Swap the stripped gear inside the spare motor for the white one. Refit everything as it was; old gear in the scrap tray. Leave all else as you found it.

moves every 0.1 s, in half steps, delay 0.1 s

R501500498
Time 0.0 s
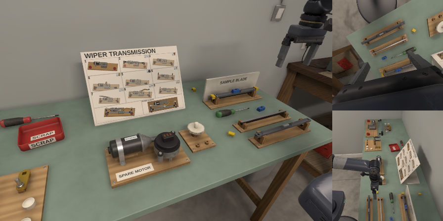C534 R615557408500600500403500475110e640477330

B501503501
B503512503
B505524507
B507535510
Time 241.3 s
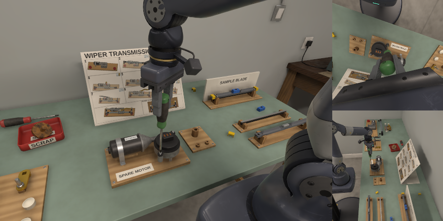C534 R499570347499600501435500424033e565475306

R503508500500618500500
R503508500499618501500
R501508499500620500500
R501508499500620500500
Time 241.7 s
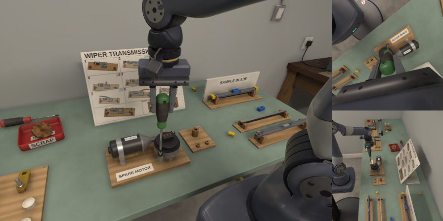C534 R499570347500600502400500502033e565475306

R501508499499620501500
R501508499499620501500
R501508499499620501500
R501508499499618501500
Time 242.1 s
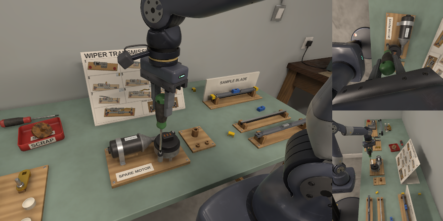C534 R499570347501600501439500579033e564475306

R500508500499622501500
R500508500497614500500
R500506500500570500500
R501506499500526500500
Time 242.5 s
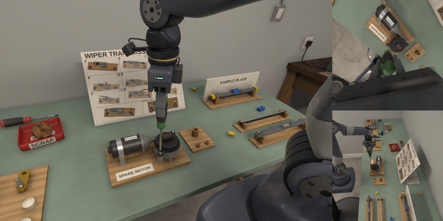C534 R499570347501600500517500598033e564475306

hold
hold
R503498500
R503490503499492501500
R503488503499450501500
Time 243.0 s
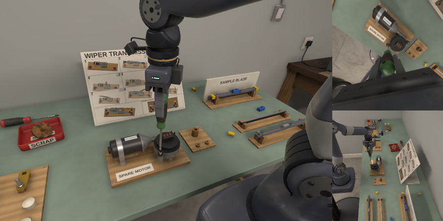C534 R499570347502600500522499597033e564475306

R503492500500406500500
R503498500500386500500
R503500500500382500500
R503500500500382500500
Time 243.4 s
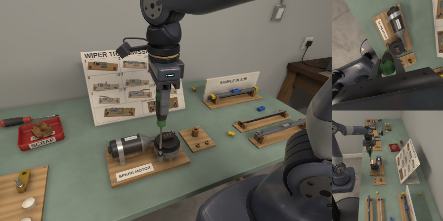C534 R499568347501600500464500593033e565475306

R503498500500380500500
R503498503500382500500
R503498503500382500500
R501498501500382500500
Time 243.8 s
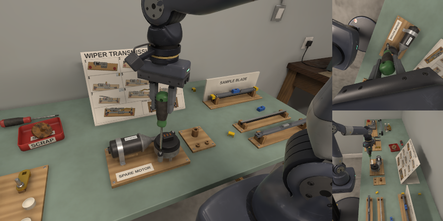C534 R500568347501600501405500530033e565475305

R501500501500382500500
R501500501500382500500
R501498501500384500500
R500498500500380500500
